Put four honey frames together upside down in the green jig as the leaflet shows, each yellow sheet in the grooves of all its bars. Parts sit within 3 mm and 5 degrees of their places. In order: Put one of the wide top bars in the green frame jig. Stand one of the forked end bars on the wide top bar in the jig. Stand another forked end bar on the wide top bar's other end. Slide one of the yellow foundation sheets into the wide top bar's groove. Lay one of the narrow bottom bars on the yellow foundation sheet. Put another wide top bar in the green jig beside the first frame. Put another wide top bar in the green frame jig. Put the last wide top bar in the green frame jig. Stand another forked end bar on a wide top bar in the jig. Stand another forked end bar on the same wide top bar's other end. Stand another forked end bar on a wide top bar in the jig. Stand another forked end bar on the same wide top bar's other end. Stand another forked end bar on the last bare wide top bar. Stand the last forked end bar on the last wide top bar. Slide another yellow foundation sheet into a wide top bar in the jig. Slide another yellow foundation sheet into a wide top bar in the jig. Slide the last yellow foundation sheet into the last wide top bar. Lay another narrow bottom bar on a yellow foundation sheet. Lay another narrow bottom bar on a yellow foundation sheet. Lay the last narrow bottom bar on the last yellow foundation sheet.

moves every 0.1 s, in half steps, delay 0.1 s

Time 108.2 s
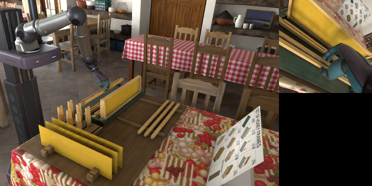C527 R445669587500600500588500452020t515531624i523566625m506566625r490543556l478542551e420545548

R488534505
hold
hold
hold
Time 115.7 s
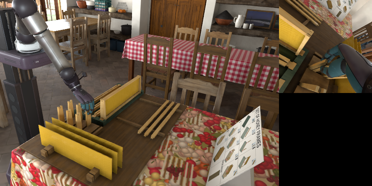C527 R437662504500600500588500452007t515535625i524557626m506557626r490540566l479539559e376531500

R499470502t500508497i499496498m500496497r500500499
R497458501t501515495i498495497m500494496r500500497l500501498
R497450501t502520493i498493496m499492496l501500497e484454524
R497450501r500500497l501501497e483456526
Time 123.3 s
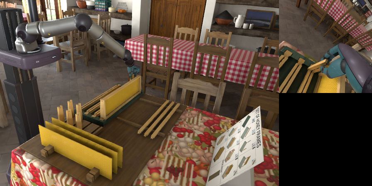C527 R494658623501600504548496587011t515533624i523559625m506559625r490543556l478542551e424553558

R497428495t500495500i500506500r500499503l500499503
R495410488r500499506l501498505
R487402462500506500500l500500503
R478406432498512499500r500500504l500500503
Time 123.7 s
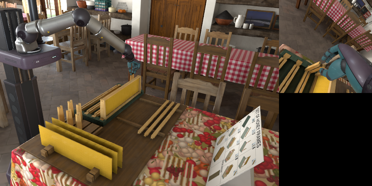C527 R494645621502600504549496587024t515527624i523566625m506566625r490541562l478540556e421543556

R464428402497522501500r500500502
R456450383497528501500r500500502l501500501
R446474373499534502500l501500501
R443488370500536500500
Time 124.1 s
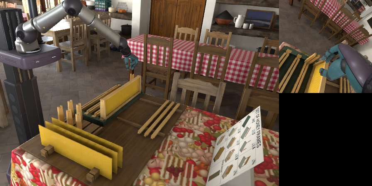C527 R489636607502600503559497581024t515527624i523566625m506566625r490541565l478540558e414532549

R441496370499538502500r500499501l500499501
R440500367499538502500
R441500370499538502500
R439500369497538501500
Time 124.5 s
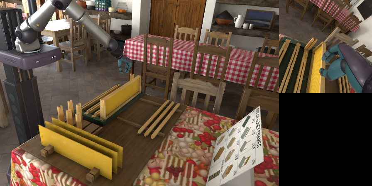C527 R479635583502600503576497565024t515527624i523566625m506566625r490540566l478539559e402522534

R439500369497538501500
R439500369497538501500
R442500368499540502500
R441500370499538502500
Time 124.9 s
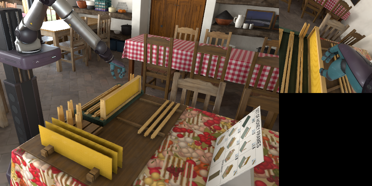C527 R471635565502600501587498549024t515527624i523566625m506566625r490540566l478539559e394519526

R441500370499538502500
R439500369500538500500
R439500369500538500500
R439500369497540501500
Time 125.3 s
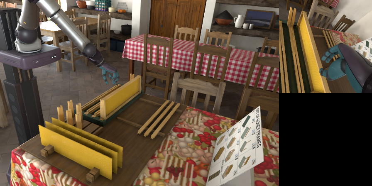C527 R462635544502600501596498529024t515527624i523566625m506566625r490540566l478539559e383516517

R441502370497540501500
R441502371499540502500
R439504371499540502500
R436508372499542502500
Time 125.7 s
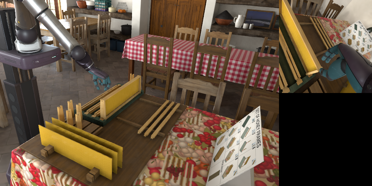C527 R452636522501600501600499507024t515527624i523566625m506566625r490540566l478539559e372514511

R432514379499544502500
R430520387499546502500
R426526398499548502500e455512471
R427532409500548500500e459518470
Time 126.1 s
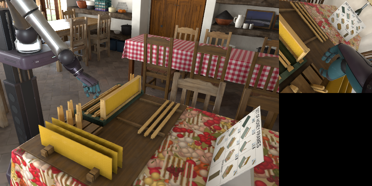C527 R440639501500600500598500479024t515527624i523566625m506566625r490540566l478539559e362515506

R427538420500548500500e464524467
R432544432499544502500e474526469
R450548452499532502500e485534468
R469550473499520502500
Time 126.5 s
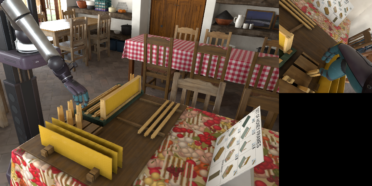C527 R430644490500600501591500458024t515527624i523566625m506566625r490540566l478539559e357518502

R487536489
hold
hold
hold
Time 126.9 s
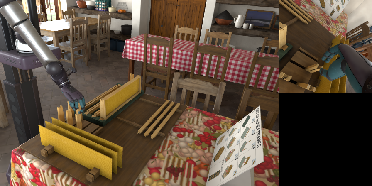C527 R428650487500600500588500452024t515527624i523566625m506566625r490540566l478539559e356523498

hold
hold
R499500502
R501500504
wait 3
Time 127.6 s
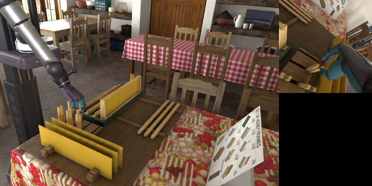C527 R428650487500600500588500452024t515527624i523566625m506566625r490540566l478539559e356523498

hold
R497514501m500499500
R497528501i500499500
R497542501t501505499i500497499m500497499r500500499l501500500
R498546499t500502500i500498500m500498500r500501500
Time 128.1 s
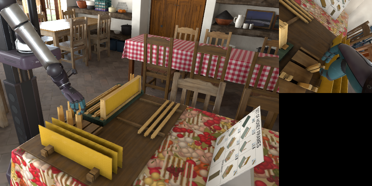C527 R428654488500600500588501452022t515528624i523565625m506565625r490540566l478539559e357526495

R497546501t501504499i500498499m500498499
R497544501t500502500i500497500m500496500r500500501
R499532502i500496500m500496500
R499520502t500501501m500496501
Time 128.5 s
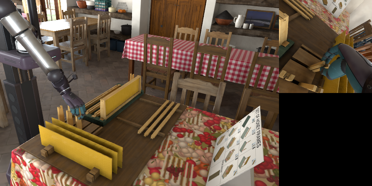C527 R428660488500600501588501452015t515532624i523562625m506562625r490540566l479539559e357532492

Rt500502501i500496501m500496501
R497504501498500499500t500503500i500496500m500495500
R497500501t500505500i500495500m500494500
R497496501t500505500i500494500m500494500
